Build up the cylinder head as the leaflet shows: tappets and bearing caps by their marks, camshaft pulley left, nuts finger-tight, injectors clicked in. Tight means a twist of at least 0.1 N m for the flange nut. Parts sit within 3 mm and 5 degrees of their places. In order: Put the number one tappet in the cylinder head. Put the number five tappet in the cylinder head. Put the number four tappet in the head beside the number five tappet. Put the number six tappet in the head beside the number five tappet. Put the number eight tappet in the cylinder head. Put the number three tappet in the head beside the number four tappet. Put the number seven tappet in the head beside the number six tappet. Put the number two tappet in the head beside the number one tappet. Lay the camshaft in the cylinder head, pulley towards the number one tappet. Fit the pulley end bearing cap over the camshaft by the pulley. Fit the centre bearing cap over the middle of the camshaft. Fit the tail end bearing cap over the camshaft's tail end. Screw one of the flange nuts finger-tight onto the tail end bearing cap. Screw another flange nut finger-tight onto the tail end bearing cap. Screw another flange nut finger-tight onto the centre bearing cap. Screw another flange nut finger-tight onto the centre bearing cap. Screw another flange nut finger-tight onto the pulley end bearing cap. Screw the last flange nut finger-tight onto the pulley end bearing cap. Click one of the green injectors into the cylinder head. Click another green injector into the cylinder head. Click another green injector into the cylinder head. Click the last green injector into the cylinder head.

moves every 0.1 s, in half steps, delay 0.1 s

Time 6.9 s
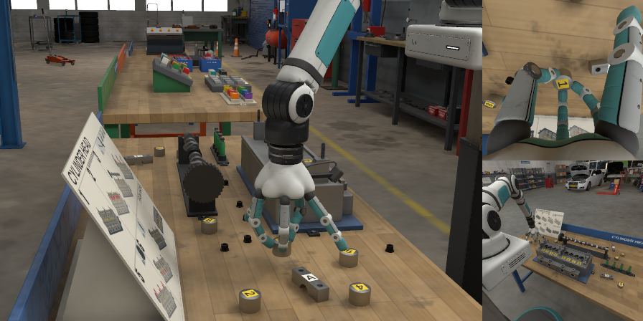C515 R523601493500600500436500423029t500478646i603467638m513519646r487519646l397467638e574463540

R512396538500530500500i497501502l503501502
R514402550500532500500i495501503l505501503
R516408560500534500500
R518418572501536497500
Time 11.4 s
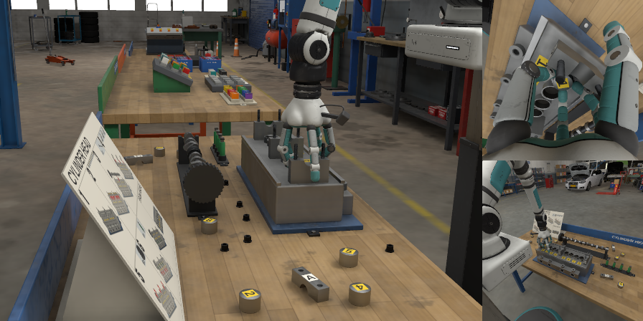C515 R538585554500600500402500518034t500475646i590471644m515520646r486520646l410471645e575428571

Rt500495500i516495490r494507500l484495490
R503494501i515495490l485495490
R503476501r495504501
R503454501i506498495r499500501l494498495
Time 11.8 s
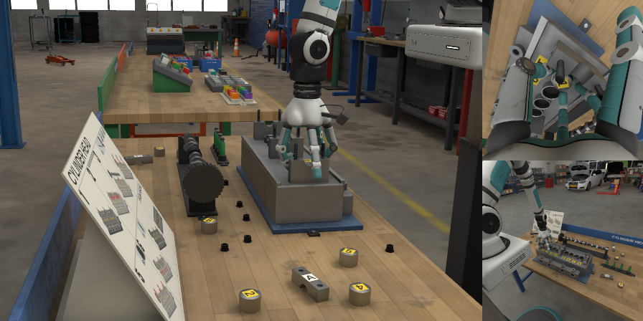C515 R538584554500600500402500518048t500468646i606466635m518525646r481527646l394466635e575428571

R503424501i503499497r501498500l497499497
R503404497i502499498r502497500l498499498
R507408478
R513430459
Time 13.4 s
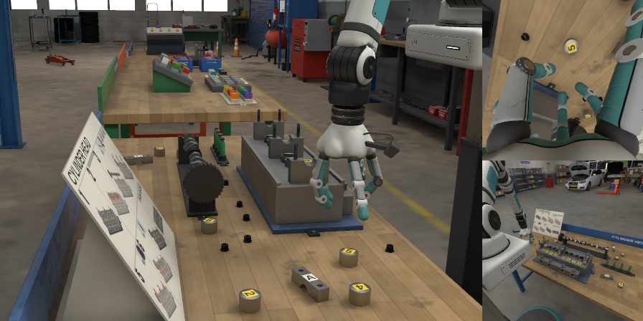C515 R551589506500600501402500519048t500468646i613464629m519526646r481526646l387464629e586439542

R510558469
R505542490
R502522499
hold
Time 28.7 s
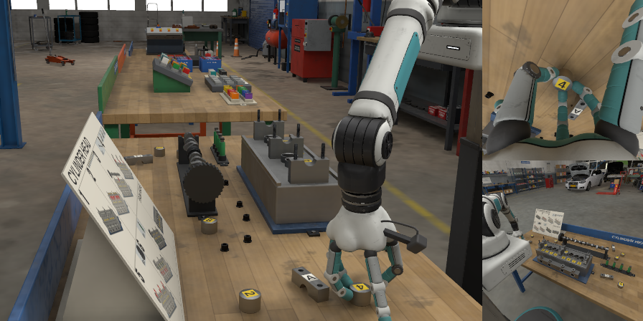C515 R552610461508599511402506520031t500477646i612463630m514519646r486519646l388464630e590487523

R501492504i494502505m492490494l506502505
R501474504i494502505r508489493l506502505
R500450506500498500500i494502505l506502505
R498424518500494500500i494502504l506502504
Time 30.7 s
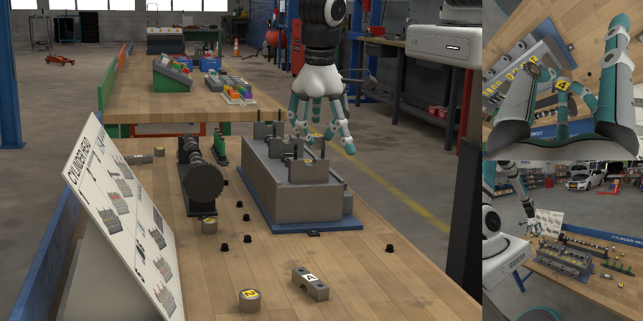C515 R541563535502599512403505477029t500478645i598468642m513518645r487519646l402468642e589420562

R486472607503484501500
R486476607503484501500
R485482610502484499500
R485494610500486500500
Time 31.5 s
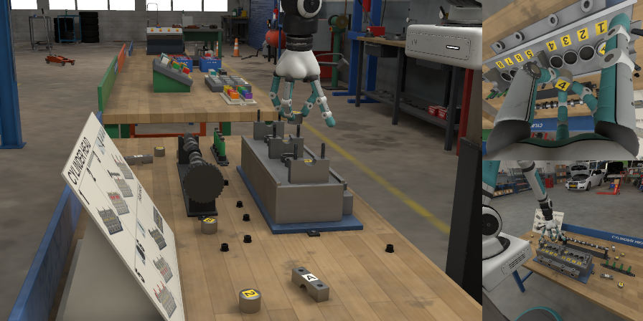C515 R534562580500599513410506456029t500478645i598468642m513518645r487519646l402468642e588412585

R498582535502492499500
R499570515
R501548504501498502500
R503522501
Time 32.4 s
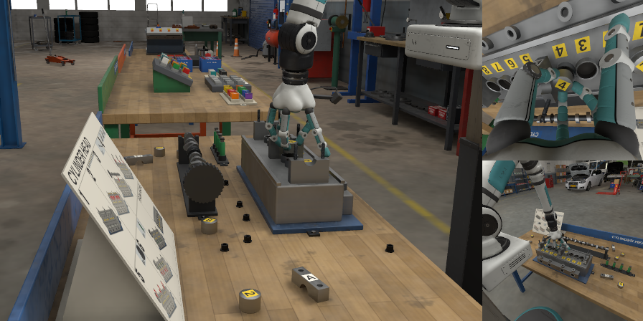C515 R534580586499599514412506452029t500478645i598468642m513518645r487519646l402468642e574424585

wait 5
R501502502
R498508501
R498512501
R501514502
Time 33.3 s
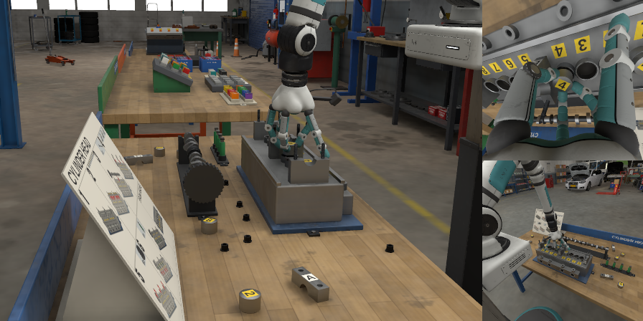C515 R533581586499599514412506452029t500478645i598468642m513518645r487519646l402468642e573425585

R503514503
R503510501
R503504501
hold
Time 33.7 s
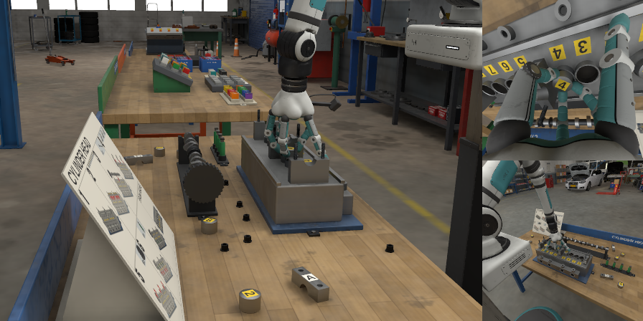C515 R533584586499599514412506452029t500478645i598468642m513518645r487519646l402468642e571427585

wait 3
R501500502
hold
hold
R503502501t500514493m492490494r508490494
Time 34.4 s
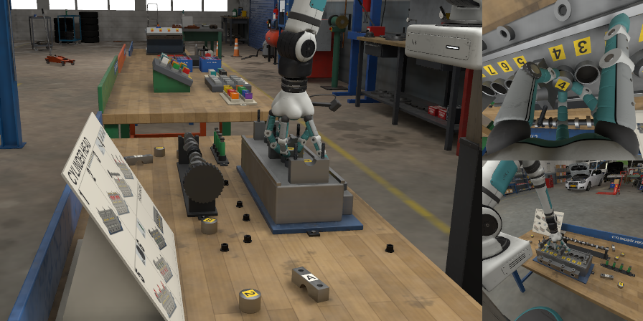C515 R533584586499599514412506452029t500478645i598468642m513518645r487518646l402468642e571427585

Rt500505498i501500500m497497498r503496498l499500500
Rt500499500m501500500r500501500
R501500504m501501500r500501500
Rt500500499r500501500
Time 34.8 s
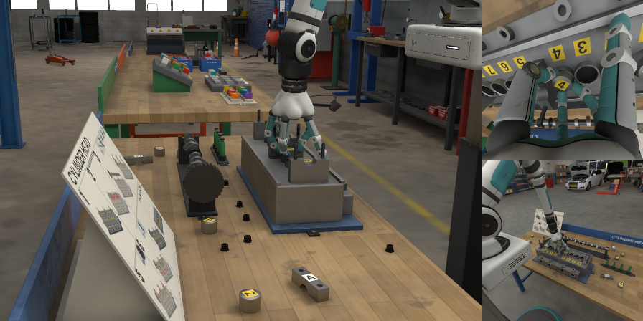C515 R533584586499599514412506452031t500476646i598468642m513518645r486519646l402468642e571427585

Rt500500499i499500501m501502501r500501500l501500501
Rt500498499m503503501r498502500
Rt500495500i505498497m505507502r496505500l495498497
Rt500494500i508498494m507509502l492498494
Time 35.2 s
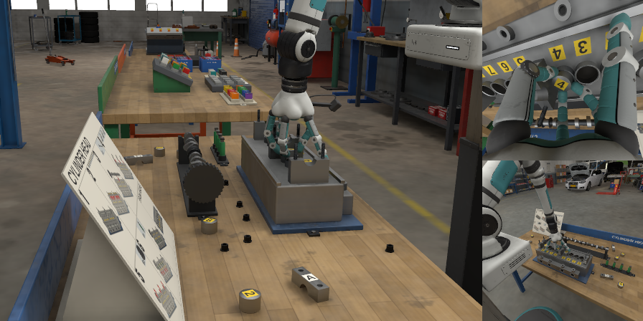C515 R533584586499599514412506452033t500475646i598468641m513519644r485521646l402468641e571427585

Rt500496501i510497493m507510503l490497493
R503496501t500498501i506498495m505505502l494498495
R503478501i509497492m505504502l491497492
R503452501i507498494l493498494
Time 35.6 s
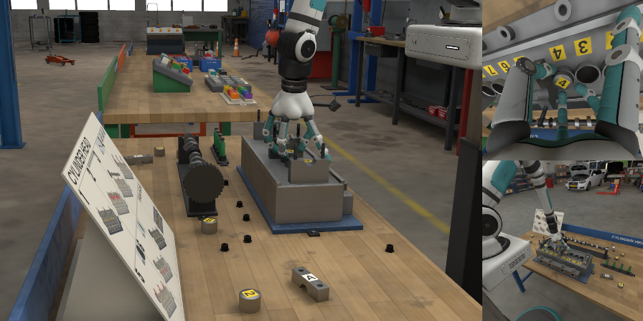C515 R533584586499599514412506452046t500469646i604466637m517526646r482525646l396466637e571427585

R501422504i506498495m501499500l494498495
R500402513i503499497m498498500l497499497
R499404537497500499500
R495418562
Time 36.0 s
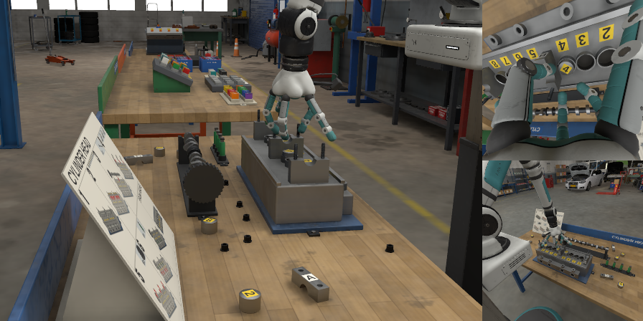C515 R533572586498599514413505452049t500469647i612463630m521528647r481525646l388463630e581417587

R491444586497502499500i503499497
R489468602497502499500
R487490609l498499498
R488504611498500501500i503499497
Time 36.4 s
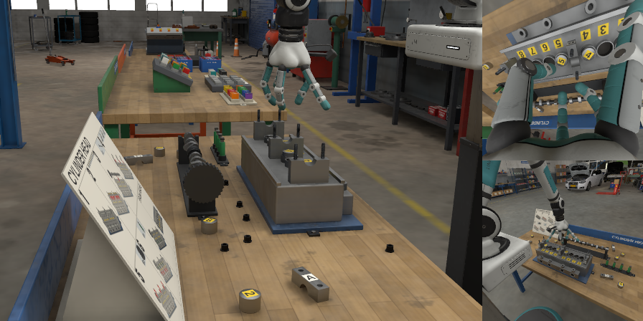C515 R532557600499599512412505452047t500469647i610464632m519526647r481525646l391464632e589410598

R490516610498500501500
R490522610498502501500l496499496
R489526609497502499500
R489524609
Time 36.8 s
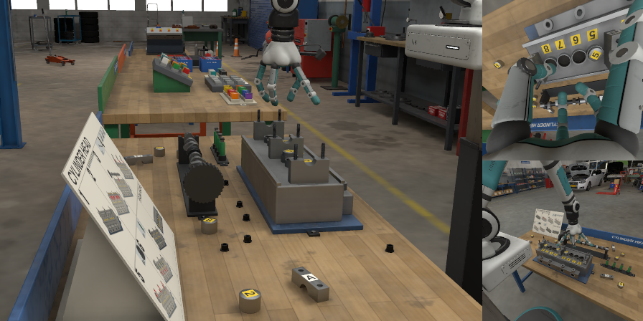C515 R528559627499600509412504453047t500469647i612464630m519526647r481525646l391464633e586413609

R491524608498500501500l497499498
R490524606496500501500
R490526606l497499497
R489526609498502501500
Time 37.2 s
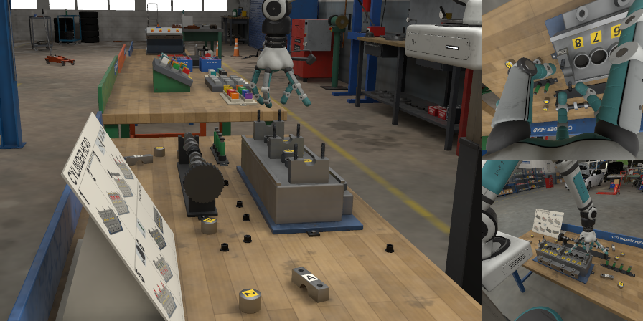C515 R526565650500600506412503453047t500469647i612464630m519526647r481525646l389464631e581420623

R488526607498502501500
R490526606498500501500
R489528604498500501500
R491532603498502501500
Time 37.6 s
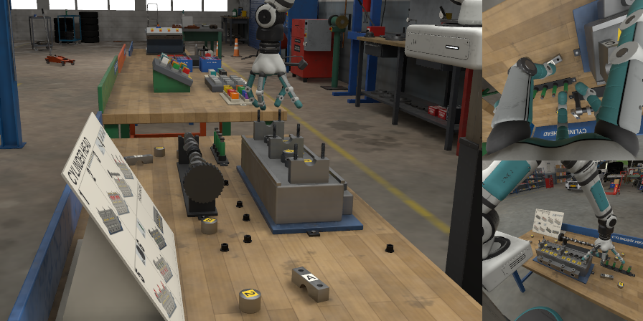C515 R523570670500600504412502453047t500469647i612464630m519526647r481525646l388463629e578430636

R492542599498502501500
R492552593498500501500
R491564584498500501500
R493576573
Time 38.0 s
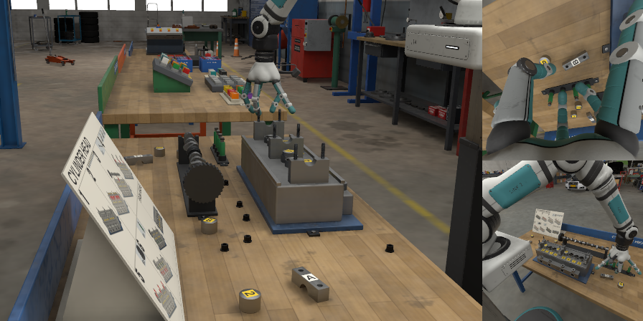C515 R520581695500600501411500454047t500469647i612464630m519526647r481525646l388463629e576445649

R496584553
R497586533500500500500
R500568513
R501546502
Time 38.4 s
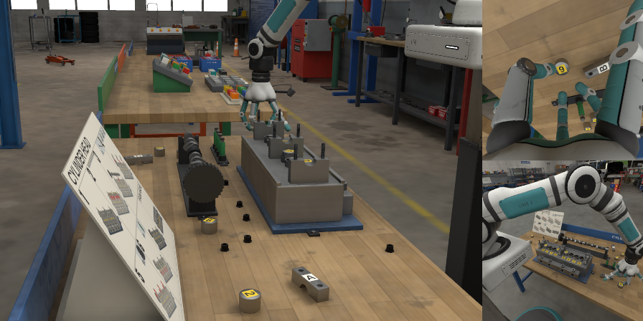C515 R519598707500600500411500454047t500469647i612464630m519526647r481525646l388463629e573465657

R502520499
R501506497
hold
hold
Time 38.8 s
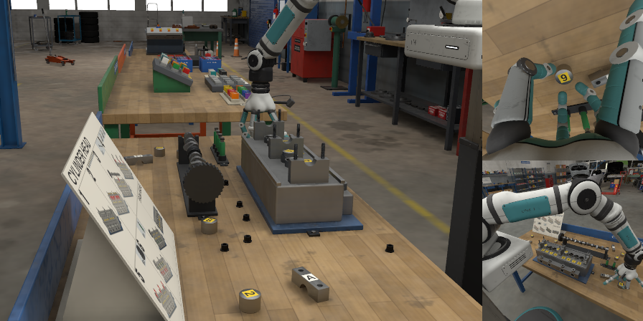C515 R519605708500600500411500454047t500469647i612464630m519526647r481525646l388463629e573471658

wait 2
R503496497
hold
R503496497
hold
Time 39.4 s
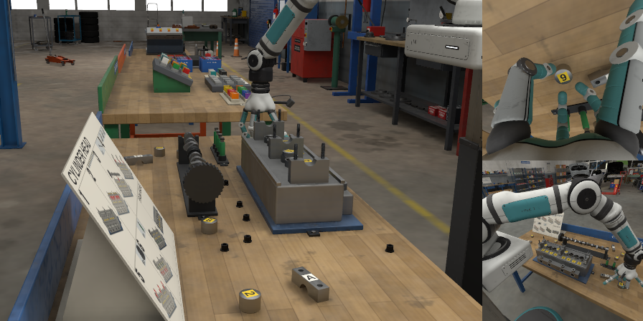C515 R519605708500600500411500454047t500469647i612464630m519526647r481525646l388463629e573471658

hold
hold
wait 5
R501510497t500503500i501500499m498496499r502498500
R500520496t500507500m496494499r504495500
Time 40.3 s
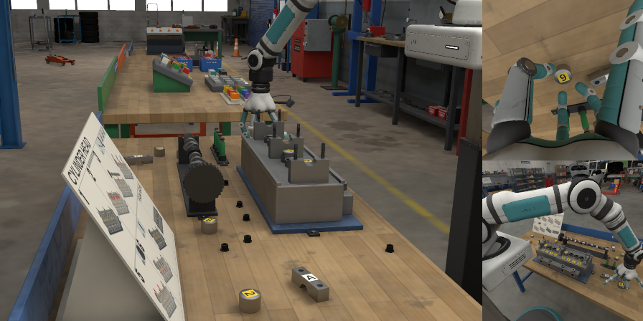C515 R519605707500600500411500454047t500469647i612464630m519526647r481525646l388463629e573471658

R500522496t500505500m497495500r505493500
R500516500t500505500m497496500r503496500
R502510499t500505500m497496500r503496500
Rt500501500m499499500r501500500
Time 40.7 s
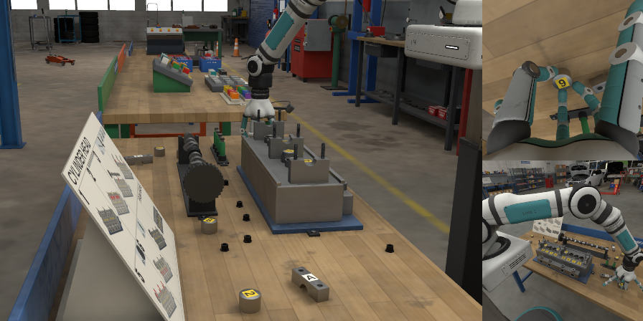C515 R519610707500600500411500454034t500475647i611464631m515521647r486520647l387463629e572475658

Rt500506497i501500499m497496498r503495498l502501502
Rt500511494i498501502m494492495r506491495l506502505
Rt500515492i495502504m492489493r508488493
R502492499i493502505l506502505
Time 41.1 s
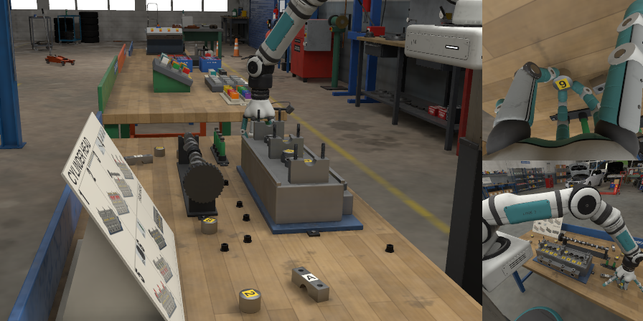C515 R519610707500600500411500454030t500478646i609465633m514519646r486519646l391465632e572475658

R501476497500502500500t500515492i493502505m491489493r509488492l506502505
R503454497500504500500i494502504l506502505
R503426490501506502500i494502504r509487493l506502504
R505404483500508500500t500517491i493502504m491488493r510487492l506502504
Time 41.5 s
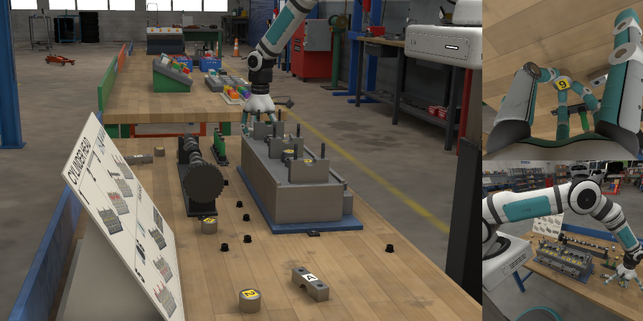C515 R519604707500600500410500456029t500478646i601467639m514518646r487518646l397467638e572471658

R504396471500510500500t500519490i493502504m489486492r511485491l506502504
R506400457500512500500t500519489i493502504m489486491l507502504
R507408444500514500500i494502503r511485490
R509418431497514499500i495501502
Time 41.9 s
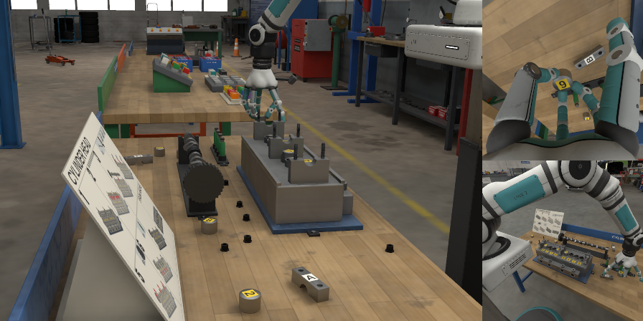C515 R519583700499600501407500463029t500478646i593470643m514518646r487518646l405469642e575451653

R511430419497516499500l504501502
R511438413500516500500
R512448406500516500500
R513458402499516498500
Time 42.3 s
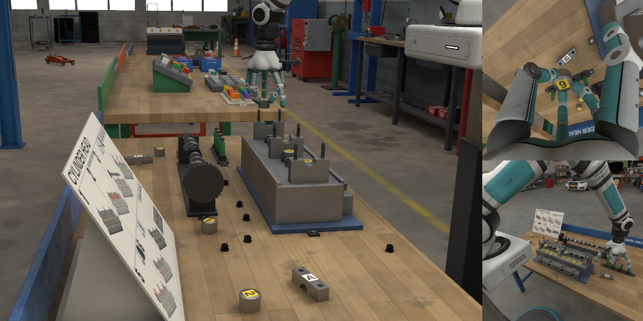C515 R521568683499600501403500474029t500478646i589471645m514518646r487518646l409470644e579434642

R513468397497518499500r512484490l502501501
R511474396498518501500
R513478395500518500500
R513480395500516500500
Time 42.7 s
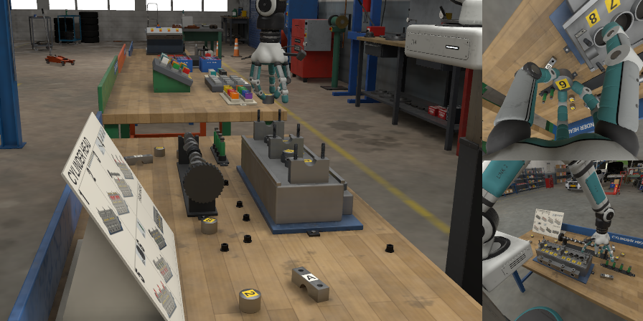C515 R523562660500600500401500487029t500478646i589471645m514518646r487518646l411471645e582423630

R513482395497516499500
R513486395497516499500
R513496395498514501500
R513508397498514501500
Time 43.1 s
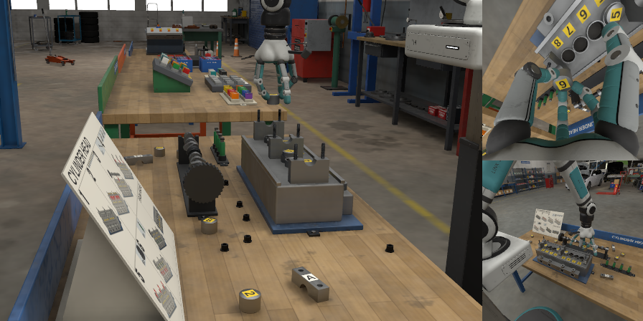C515 R526559638500600500400500499029t500478646i589471645m514518646r487518646l411471645e584416619

R513526403500514500500
R513544414500512500500
R509564437498510501500
R506576464498508501500
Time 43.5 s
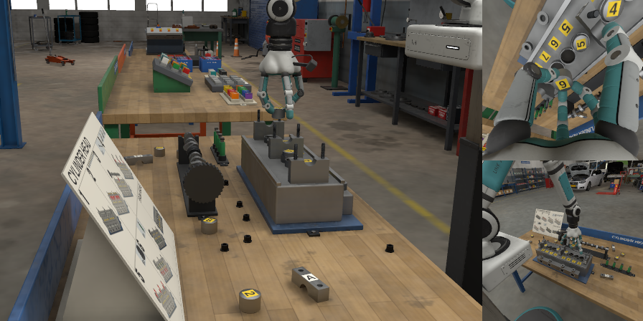C515 R528565620500600501400500508029t500478646i589471645m514518646r487518646l411471645e582416609

R503564486
R503542497
R503520501
hold
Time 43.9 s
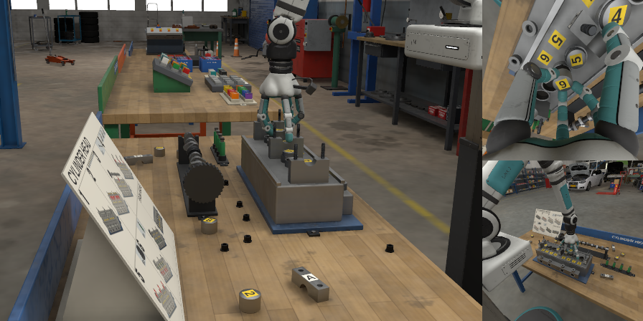C515 R528579615500600500401500512029t500478646i589471645m514518646r487518646l411471645e573424608

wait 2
Rt500518490m488487491r512484489
hold
R501498504
hold
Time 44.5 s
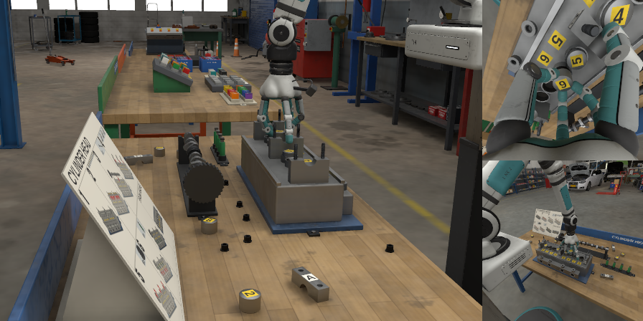C515 R528579615500600500401500512029t500478646i589471645m513519646r487518646l411471645e572425608

hold
hold
Ri510497494r511487492l492498495
Ri512497493l491497495
Ri512497493r511487491l490497494
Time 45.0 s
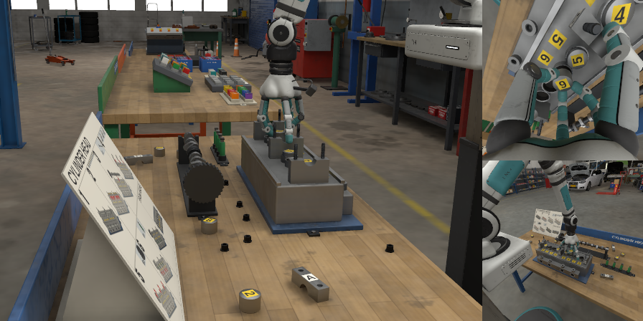C515 R528579615500600500401500512029t500478646i589471645m513519646r487518646l411471645e572425608

Ri511497493l490497494
Ri510497493l492497494
Ri508497493l493497494
Ri506498494l494498495
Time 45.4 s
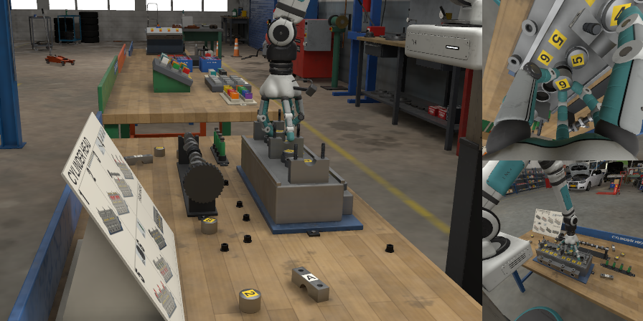C515 R528579615500600500401500512029t500478646i605466635m513519646r487518646l398467637e572425608

Rl493498494
hold
hold
R502506499
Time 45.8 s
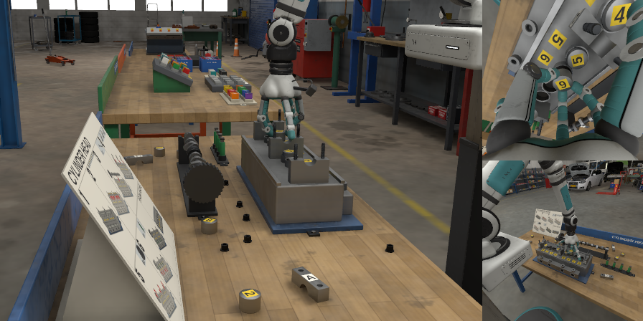C515 R528579615500600500401500512029t500478646i610465630m513519646r487518646l390465631e572425608

R504512499
R504516500
R503518501
R503518501
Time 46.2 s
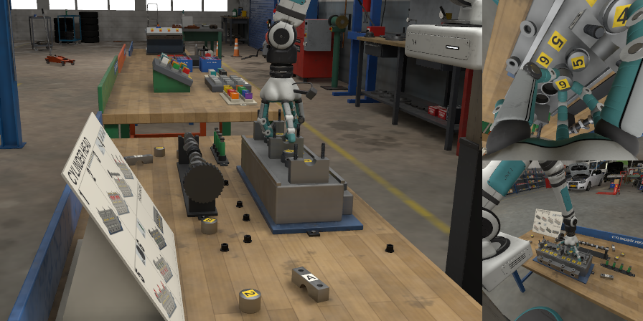C515 R529582615500600500401500512029t500478646i610465631m513519646r486518646l389464630e571426609

R502516499
hold
Rl499500499
Rm493492495
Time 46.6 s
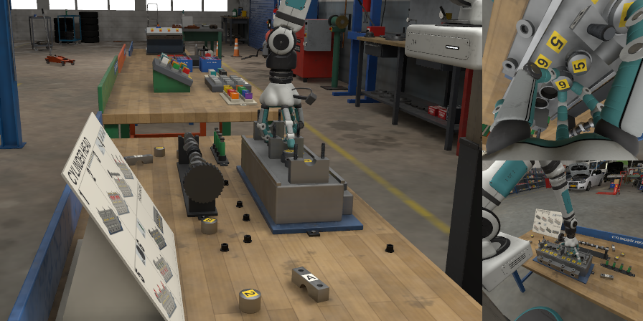C515 R528585615500600500401500512029t500478646i610465631m512519645r486519646l389464630e569429609

hold
R503502501t500514493m495494497r509490494
Rt500504498i501500500m498497499r503496498
Rt500499500i500499500m499499499r499500500
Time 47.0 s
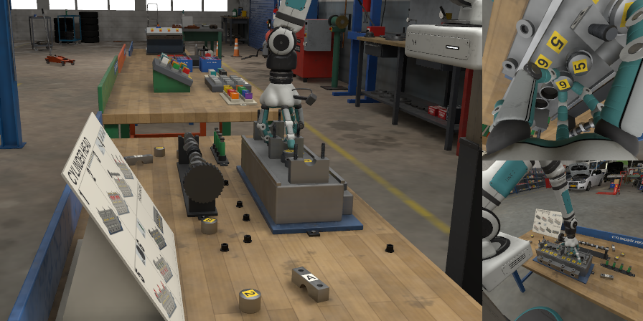C515 R528585615500600500401500512030t500479645i610465631m513520646r487519646l388464629e569429609

Rt500499500i499500500m499500499r499500500
Rt500499500r499500500
Rm500501500r500501500
Rt500498500m501502500r499502500
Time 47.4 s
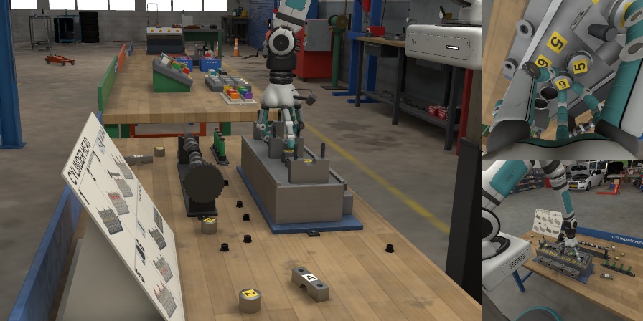C515 R528585615500600500401500512033t500476646i608465631m514520646r485520646l388464629e569429609

Rt500498499r499502500
Rm501502500r498502500
Rm501500500r499501500
R502494499t500499501i504499498m501500500
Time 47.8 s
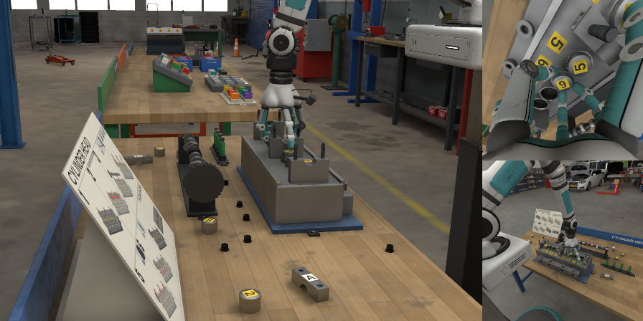C515 R528585615500600500401500512038t500474645i607465632m515522646r483522646l388464629e569429609

R502478499t500498501i503499499m501500500r500501500
R501456497i500500501m501501501l500500501
R495432487501502502500i501500500l501500501
R487418471i502499499l500500501
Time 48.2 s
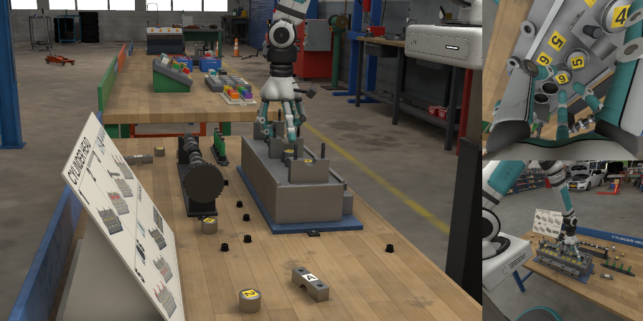C515 R528579614500600500401500512040t500472646i610464631m516522646r483523646l388464629e572426608

R476424447501502502500l499499500
R466440430
R457460418503502503500
R454478410
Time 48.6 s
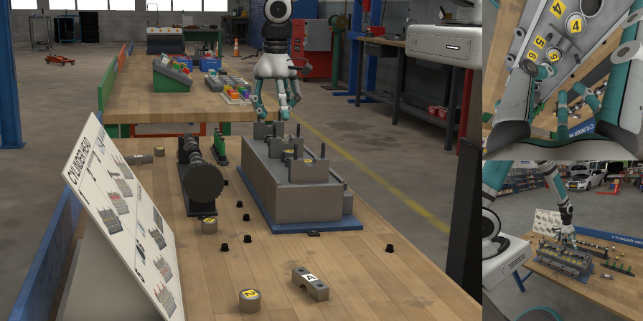C515 R522564602498600501401498513040t500472646i612463630m516523647r483523646l388463630e580417601

R455492408501502504500i501500499
R455502408501502504500
R455510408501502504500
R455514408501502504500
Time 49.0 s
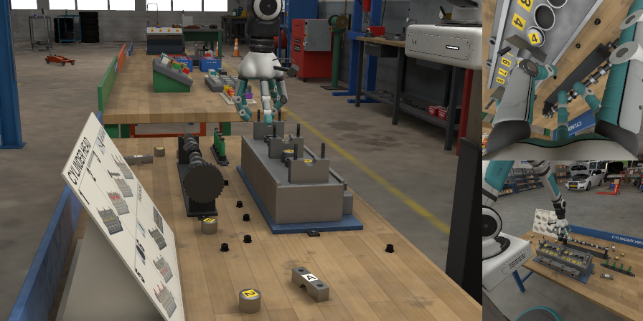C515 R512563582496600504401495515040t500472646i611464630m516523647r483523646l389464631e577420591

R456514410500502504500
R454514410500502506500
R455516412502502506500
R457520412
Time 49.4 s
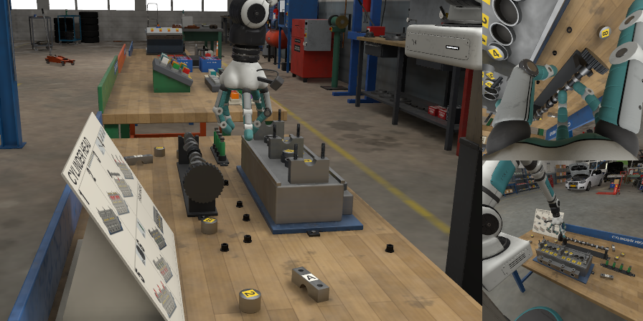C515 R503566564493600505402493516040t500472646i611464631m516523647r483523646l389464631e572427580

R457528413501502504500
R459536417
R462550425500500504500
R468564435500500504500
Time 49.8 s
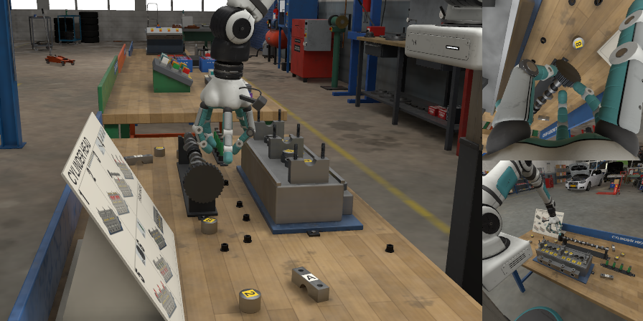C515 R492574543491599507402490517040t500472646i611464631m516523647r483523646l389464631e567440569

R478582453501502504500
R488592473501502504500
R496594489
R498586501
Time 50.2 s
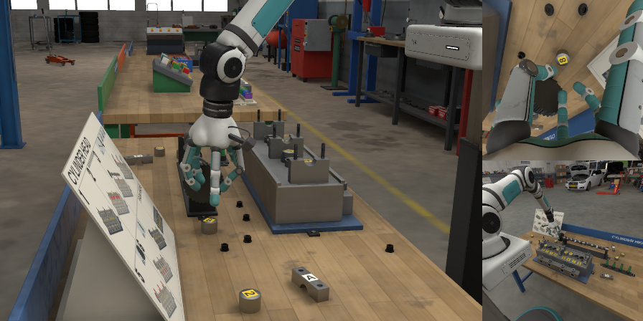C515 R487592533490599509402488518040t500472646i611464631m516523647r483523646l389464631e561458561

R501566504
R501544504
R501520502
hold
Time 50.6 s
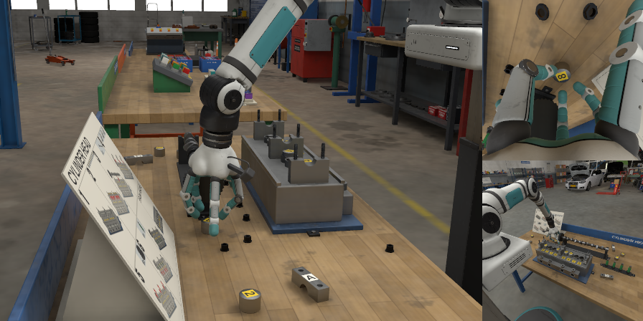C515 R487606533489599509402488518040t500472646i611464631m516523647r483523646l389464631e559470560

hold
hold
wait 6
R503510503
R505522502
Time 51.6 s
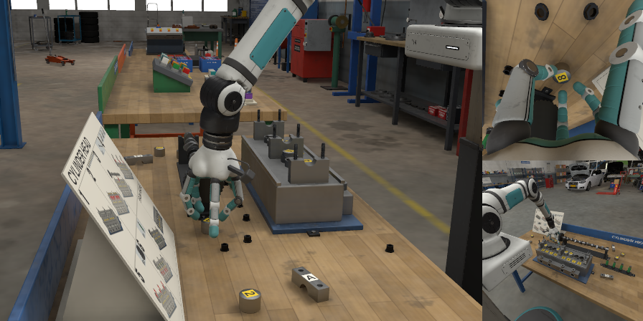C515 R487606533489599508402487518040t500472646i611464631m516523647r483523646l389464631e558471560

R503524503
R501516502
R503508503
hold
